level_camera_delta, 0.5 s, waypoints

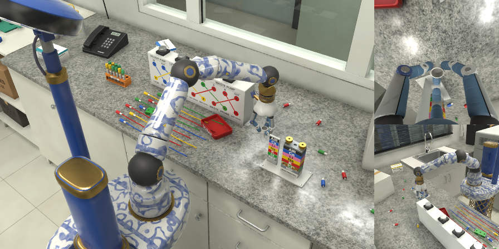R 255 1063 1228, 0 100 -1, 100 0 -8, 21, tips 0 -16 146, 16 9 145, -18 10 146. Base. Camera 2036, -3 64 77, 100 5 0

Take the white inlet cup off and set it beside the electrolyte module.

R497531504501519499485t500513494i482493491m520489489 B500500500
